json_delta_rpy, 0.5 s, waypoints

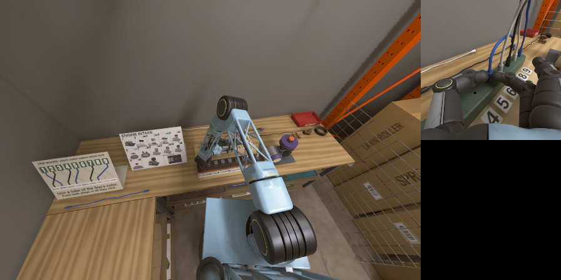R 709 128 78, 78 -60 -18, -61 -80 -1, 5, tips 0 -17 159, 30 95 176, 0 11 162, -30 94 177. Base. Head 3 53. Camera 13 207 1004, 60 3 -80, 5 -100 0

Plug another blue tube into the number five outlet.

{"arm": {"position": {"x": 0.1, "y": 0.2, "z": -2.5}, "rotation": {"roll": 0.0, "pitch": 0.3, "yaw": 0.1}, "grip": 0.00, "thumb": {"thumb_x": 0.0, "thumb_y": 14.0, "thumb_z": -8.7}, "index": {"index_x": 0.0, "index_y": -0.4, "index_z": 0.2}, "middle": {"middle_x": 0.0, "middle_y": -21.4, "middle_z": -14.7}, "ring": {"ring_x": 0.0, "ring_y": 0.4, "ring_z": -0.2}}}
